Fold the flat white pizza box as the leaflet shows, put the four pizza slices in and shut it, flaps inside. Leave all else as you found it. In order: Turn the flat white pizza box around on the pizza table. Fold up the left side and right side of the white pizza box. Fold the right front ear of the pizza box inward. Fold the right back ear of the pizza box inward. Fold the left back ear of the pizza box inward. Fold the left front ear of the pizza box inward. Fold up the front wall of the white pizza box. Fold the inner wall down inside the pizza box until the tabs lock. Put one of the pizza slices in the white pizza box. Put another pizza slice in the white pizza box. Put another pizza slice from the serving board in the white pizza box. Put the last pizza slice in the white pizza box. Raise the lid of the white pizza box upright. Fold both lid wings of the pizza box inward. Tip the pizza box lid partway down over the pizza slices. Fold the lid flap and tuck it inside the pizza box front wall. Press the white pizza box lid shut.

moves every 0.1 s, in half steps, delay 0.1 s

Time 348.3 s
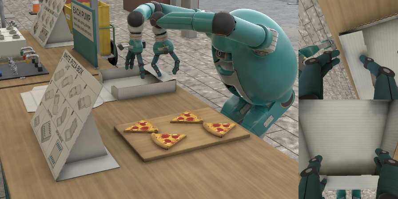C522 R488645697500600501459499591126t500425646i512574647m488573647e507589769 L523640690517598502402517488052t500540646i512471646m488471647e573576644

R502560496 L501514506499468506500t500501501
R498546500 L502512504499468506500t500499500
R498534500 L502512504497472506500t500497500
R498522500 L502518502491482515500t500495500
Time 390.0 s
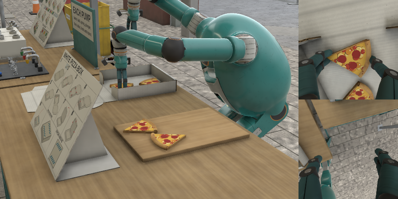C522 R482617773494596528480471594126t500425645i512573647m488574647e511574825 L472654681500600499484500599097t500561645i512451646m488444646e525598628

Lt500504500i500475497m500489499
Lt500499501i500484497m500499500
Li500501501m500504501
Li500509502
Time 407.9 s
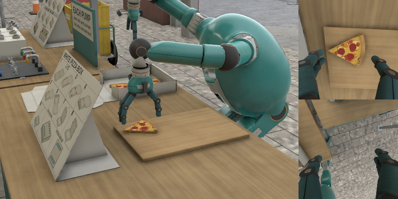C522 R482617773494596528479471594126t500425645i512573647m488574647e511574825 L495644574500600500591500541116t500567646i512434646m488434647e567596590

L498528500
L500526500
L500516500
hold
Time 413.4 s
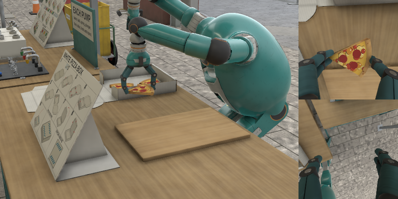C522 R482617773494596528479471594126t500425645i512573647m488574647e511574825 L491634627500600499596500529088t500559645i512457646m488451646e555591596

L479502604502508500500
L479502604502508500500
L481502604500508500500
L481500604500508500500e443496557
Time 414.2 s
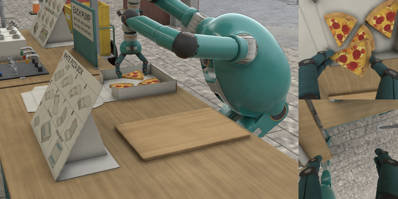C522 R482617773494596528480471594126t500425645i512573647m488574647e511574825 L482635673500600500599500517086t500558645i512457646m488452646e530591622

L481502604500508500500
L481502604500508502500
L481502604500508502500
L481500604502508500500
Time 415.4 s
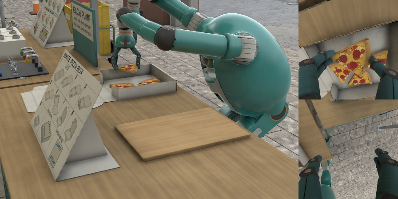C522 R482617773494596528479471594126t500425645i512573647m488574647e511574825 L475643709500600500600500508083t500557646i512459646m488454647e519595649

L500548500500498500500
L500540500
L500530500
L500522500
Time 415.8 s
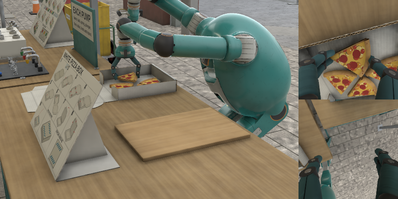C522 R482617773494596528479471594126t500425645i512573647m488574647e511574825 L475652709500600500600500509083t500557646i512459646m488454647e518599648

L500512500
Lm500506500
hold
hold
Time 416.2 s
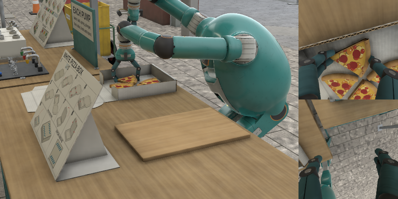C522 R482617773494596528480471594126t500425645i512573647m488574647e511574825 L475655709499600500600501509083t500557646i512460646m488455646e518601648

Lt500492501i500506500m500504501
Lt500497500i500502500m500501500
Lt500501500i500499500m500499500
Lt500502500i500498500m500498500
Lt500503500i500496500m500496500
Lt500504500i500495500m500495500
Lt500510499i500479500m500484500
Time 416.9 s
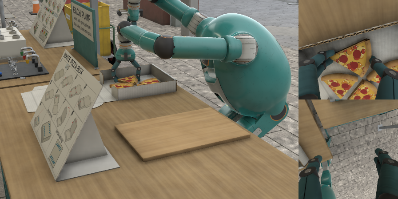C522 R482617773494596528480471594126t500425645i512573647m488574647e511574825 L475655709499600500600501509087t500560645i512458646m488454646e518601648

Lt500514499i500474500m500478500
Lt500510499i500472498m500476498
Lt500502500i500476496m500490499
Lt500497501i500485496m500501500
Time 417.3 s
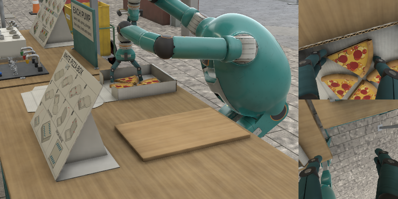C522 R482617773494596528479471594126t500425645i512573647m488574647e511574825 L475655709500600500600500509122t500573644i512435646m488433646e518601648

Li500503501
Lt500496501i500510503m500505501
Lt500495501
L500500500i500504502m500505502
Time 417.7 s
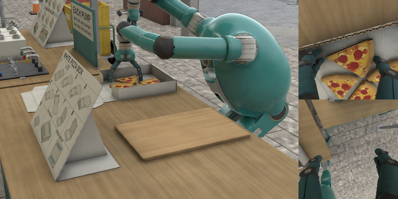C522 R482617773494596528479471594126t500425645i512573647m488574647e511574825 L475655709500600500600500509124t500571645i512429646m488432646e518601648

L500486500t500492502i500505502m500507502
L500466500t500489503i500507502m500509502e502474502
L500440500i500507502
L500422500t500494501m500504501
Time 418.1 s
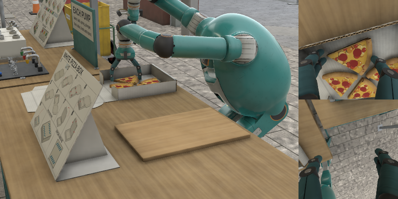C522 R482617773494596528479471594126t500425645i512573647m488574647e511574825 L475651709500600500600500509111t500564647i512434648m488438647e518598648

L500414500t500507498i500497498m500494499
L500418500t500508498i500496498
L500450500
L500484500
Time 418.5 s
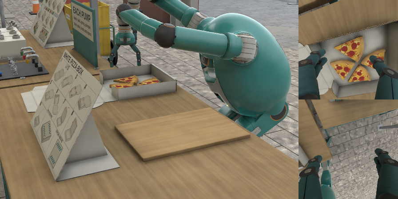C522 R482617773494596528479471594126t500425645i512573647m488574647e511574825 L475632709500600500600500509114t500566646i512435647m488436647e520588651

L500500500
hold
B499499501
B492495505
B480489513
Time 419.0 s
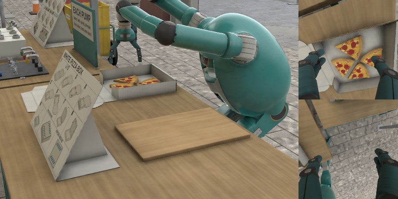C522 R482617773494596528479471593126t500425645i512573647m488574647e512574826 L475632709500600500600500509116t500567646i512434647m488435647e521588651

B467482521
B458476527
B454473529
B455474528
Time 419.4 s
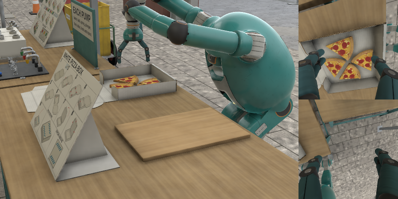C522 R492616776492596528473471592126t500425645i512573647m488574647e518574832 L490632712500600500599500516116t500567646i512434647m488434647e541588659

B461478524
B472484518
B486492510
L495504494500500500500
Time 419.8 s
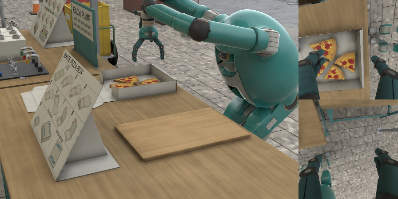C522 R501616782490596527467471590126t500425645i512573647m488574647e523574838 L504631718500600500597500522116t500567646i512434647m488434647e556588666

hold
hold
hold
hold
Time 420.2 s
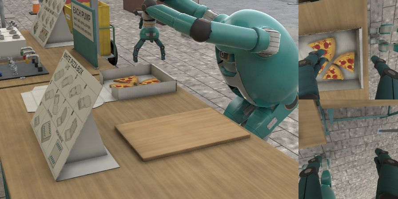C522 R500617781490596527467471590126t500425645i512573647m488574647e523574837 L503632717500600500597500523116t500567646i512434647m488434647e555588665

hold
R499502494t500501501m500499500 L503500494502496498500t500499500i500501500
R503504466494498503500t500510501i500491500m500491500 L519498470505478493500t500489500i500509500m500508500
R506508433488496505500t500512500i500489500m500488500 L533496445511458487500t500487500i500512500m500511500
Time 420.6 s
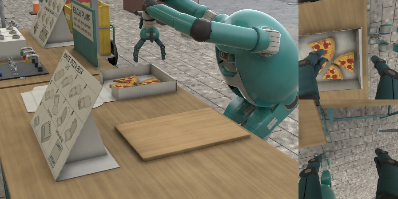C522 R501617781490596527467471590126t500425645i512573647m488574647e522574837 L503632717500600500597499524116t500567646i512434647m488434647e555588665

R509512419487496507500t500510499i500490499m500490499 L528496435515450485500i500511500m500511500
R509512419487496507500t500507499i500490499m500490499 L514496438517450484500t500495500i500512500m500511500
R507512421484496505500t500506500i500490500m500490500e484490455 L503496444517450486500t500496500i500512500m500511500
R507512419484496505500t500506500i500489500m500489500 L495496444517448488500t500496500i500512500m500511500
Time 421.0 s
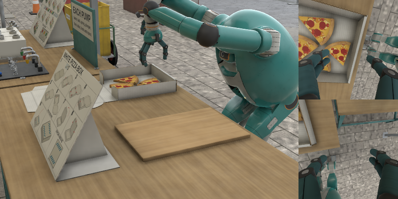C522 R502620762485597516465479591102t500439646i512558647m488558647e517572826 L509631703509599514580484559087t500554646i512450647m488449647e562591649

R509512419485496507500t500506500i500488500m500488500 L489496443519448490500t500494500i500510500m500511500
R509512419484496505500t500507500i500489500m500489500 L485498441521448492500t500492500i500505500m500504500
R507512421484496505500t500508500i500488500m500488500 L481498442522450494500t500491500i500504500m500505500
R507512421484496505500t500508500i500488500m500488500e489496451 L477496442520450496500t500491500
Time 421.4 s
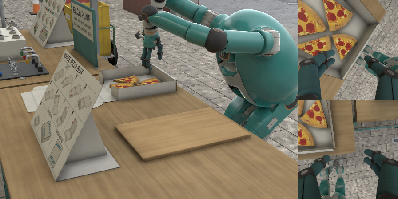C522 R504622744480598505463488592080t500447646i512544647m488544647e514572815 L507630690507594532549469581070t500546646i512460647m488459647e568595639

R507512419484496505500t500509500i500488500m500488500 L470496440520450498500t500499500i500505500m500505500
R507512421484496505500t500509500i500488500m500488500 L466496439522450500500t500498500i500501500m500501500
R507514421486496505500t500509500i500495500m500495500 L462498435522448504500t500494499i500504499m500504499
R507512421487496507500t500511500i500494500m500494500 L458498434521448506500t500486498i500509499m500509499
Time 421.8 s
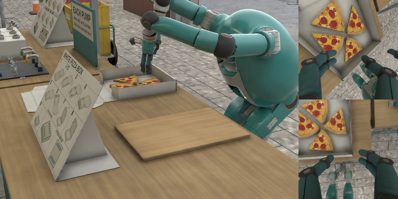C522 R506625728477597495461496592058t500456646i512532647m488532647e512572806 L501629679495589546520456588062t500542646i512464647m488463647e573597633

R509512419484496505500t500512500 L453496430519450508500t500499500i500498500m500499500
R507512421484496505500t500501500i500498500m500498500e499502450 L447496430519450510500
R507514421484496505500t500506499i500494499m500494499 L443498425519448510500e520510482
R507512419484496505500i500499500m500499500 L441496421517448512500e521504484
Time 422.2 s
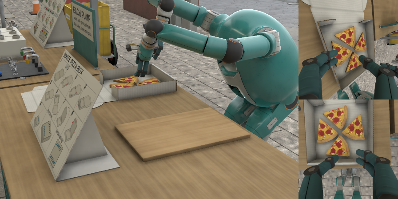C522 R507628708472594482458505591043t500467646i512527647m488526647e511573791 L488628662467579552485441580057t500538646i512464647m488464647e580601626

R507512421484496505500t500508499i500495499m500495499 L436496417515448515500
R509512421484494505500t500514496i500491497m500491497 L432498414514450517500
R507512421484496505500t500501500i500502500m500502500 L430496410512450517500
R507514421484496503500t500497501 L430500412510452517500
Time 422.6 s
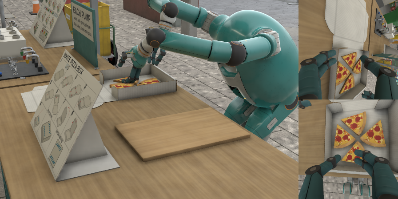C522 R509630692470591472455512588028t500476644i512521646m488521646e511576782 L475627645443569544466431564059t500539646i512463647m488463647e581602625

R507514421484496503500 L428510418507458515500
R507514423484496505500e510514451 L427522430505466514500
R506518435486496505500e510512457 L433536448503472512500
R504522451490498503500 L445550467501478510500
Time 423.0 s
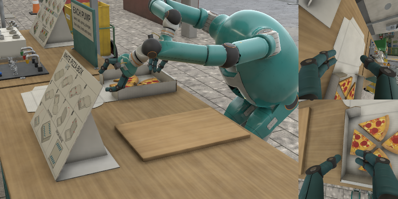C522 R511634672468586460452521585035t500473645i512526646m488525646e514580768 L457630625423558526456422546059t500539646i512462647m488463647e571606634

R502530474494498501500 L463566493498488504500
R499532492 L481566514498496502500
R500522502 L491542513
L498514504
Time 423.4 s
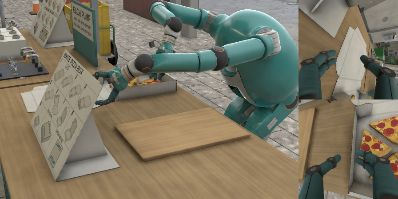C522 R511640667468584457450524583035t500473645i512526646m488525646e513584766 L450643624419556519455421542059t500539646i512462647m488463647e568612638

L500500502
hold
hold
hold
hold
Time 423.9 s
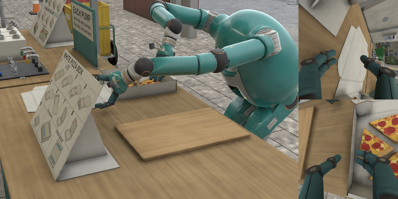C522 R511641668468584457450524583035t500473645i512526646m488525646e513584766 L450643624419556519456421542059t500539646i512462647m488463647e568612638

L498500502
hold
hold
hold
R502500500 L502500500 B501500500
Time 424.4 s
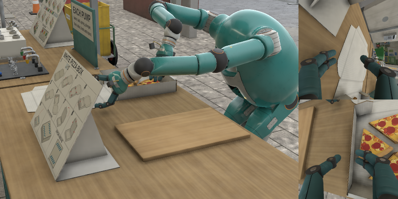C522 R511640668468584457450524583035t500473645i512526646m488525646e513584766 L450643624419556519456421542059t500539646i512462647m488463647e567612639

R506500501 L506500501 B503500500
R508500503 L508500503 B505500500
R508500503 L508500503 B506500500
L506502501 B504500500
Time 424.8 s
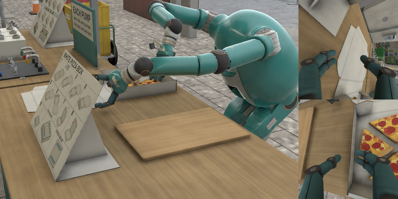C522 R511640667468584457450524583035t500473645i512526646m488526646e512584766 L450643624419556519456421542059t500539646i512462647m488463647e568613636

R502500502
hold
hold
hold
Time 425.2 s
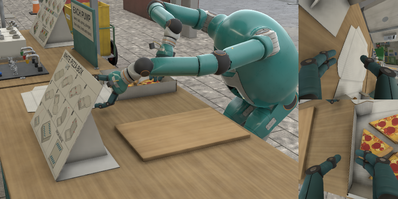C522 R511640668468584457450524583035t500473645i512526646m488525646e511584765 L450643624419556519456421542059t500539646i512462647m488463647e569613634

hold
R500512500t500504500i500495500m500495500 L498504502
R500524500 L495508507
R498530498t500504500 L493512509
R498530498t500504500i500495500m500495500 L493512507
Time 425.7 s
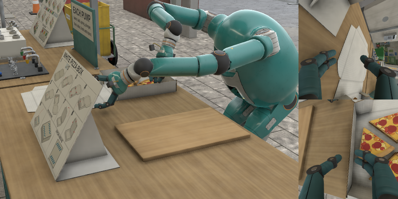C522 R511644667468584457450524583028t500477645i512522646m488522646e511586765 L449645625419556519456421542059t500539646i512462647m488463647e568613635

R498530498500502500500t500504500 L495510507
R500528500t500504500i500496500m500495500 L495508507500502500500
R500516500t500504500i500495500m500495500 L496506504
Rt500504500m500495500
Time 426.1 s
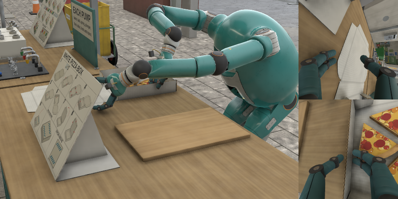C522 R511650667468584457451524584019t500481645i512517646m488517646e510589764 L448647626419556520456421543059t500539646i512462647m488463647e566614637

Rt500504500i500495500m500495500
Rt500504500i500495500m500495500
Rt500504500i500495500m500495500
Rt500504500i500495500m500495500
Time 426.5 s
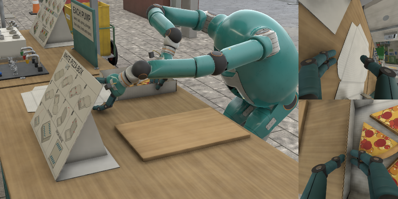C522 R511650667468584457451524584008t500486645i512512647m488511647e510589764 L448647626419556520456421543059t500539646i512462647m488463647e566614637

Rt500504500i500495500m500498500
Rt500504501i500495500m500500499
Rt500502501i500499500m500501500
Rt500506497i500494497m500493497
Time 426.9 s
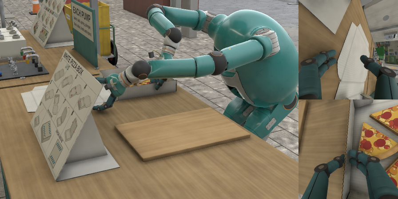C522 R511650667468584457451524584001t500491646i512508647m488509647e510589764 L448647626419556520456421543059t500539646i512462647m488463647e566614637

Rt500514492i500488494m500487495
Rt500519488i500483491m500482492
R500498500m500484493
R500488502496496498500t500518490i500484492
R498474504492494497500
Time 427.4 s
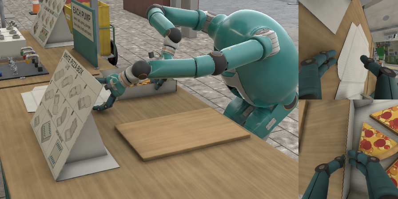C522 R511650667468584457451524584000t500492645i512507646m488507646e510589764 L448647626419556520456421543059t500539646i512462647m488463647e566614637

R497470506490494497500
R497470506488494497500
R497472508489494495500
R497474508489494495500 L498500504
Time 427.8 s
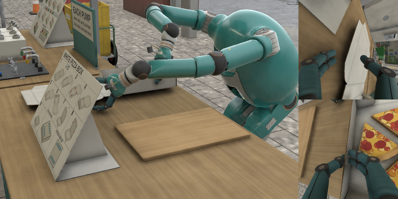C522 R510643669473581448448533579000t500491645i512507646m488506646e508588772 L448647626419556520456421543059t500539646i512462647m488463647e566614637

R498484504 L494500519
L485500535
L482500544
R500498500 L482500546
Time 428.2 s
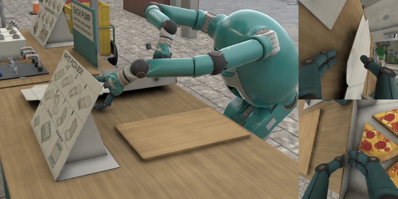C522 R510641669475580446447536577000t500491645i512507646m488506646e507588774 L445647633419556520456421543059t500539646i512462647m488463647e565614638

L482500544
R500500500 L484498542
R502510496504502502500 L490498527498502502500
R503522494508504503500 L499498508497504506500
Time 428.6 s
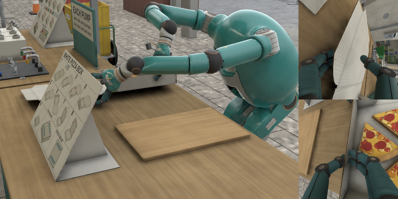C522 R510642669474581447448534578000t500491645i512507646m488506646e508588772 L442647641419555520457421543059t500539646i512462647m488463647e563614641

R503526492509504505500 L502500500497506506500
R503526494509504505500 L502498502497506506500
R504528496508506503500e511500469 L500496504497506506500
R504528496508506503500 L502492504495508507500
